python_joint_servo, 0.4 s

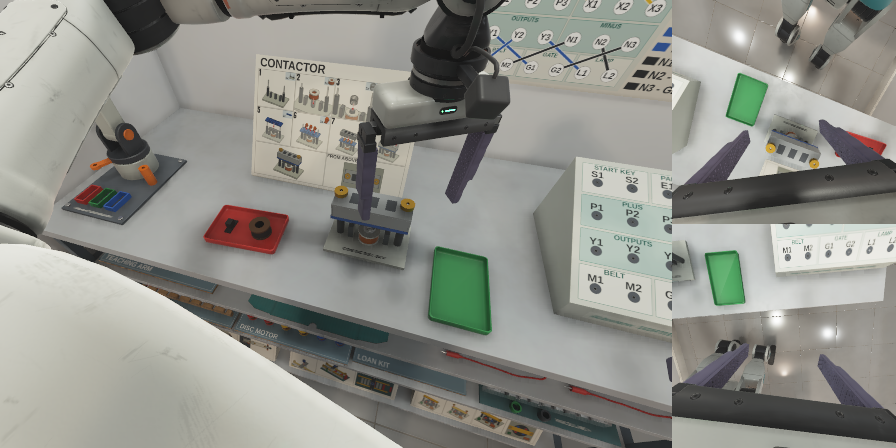R joints 121 64 -100 123 -69 98 -121, 350 -267 254, 0 0 -100, 0 -100 0, 128. L joints 108 27 -94 96 -75 92 -68, 452 92 236, 2 0 -100, -68 73 -1, 128. Torso joints 346. Base. Head 29 49. Camera 137 38 532, 57 32 -76, 49 -87 0
right.servo_j([2.108, 1.123, -1.744, 2.152, -1.205, 1.706, -2.108])
right.gripper.move(0.128)
left.servo_j([1.880, 0.471, -1.641, 1.677, -1.304, 1.608, -1.188])
left.gripper.move(0.128)
torso.move(0.346)
base.move(0.000, 0.000, 0.000)
head.move(0.513, 0.860)

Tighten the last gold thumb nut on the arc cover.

right.servo_j([2.109, 1.124, -1.744, 2.153, -1.205, 1.706, -2.108])
left.servo_j([1.887, 0.470, -1.634, 1.683, -1.285, 1.617, -1.155])
head.move(0.512, 0.859)
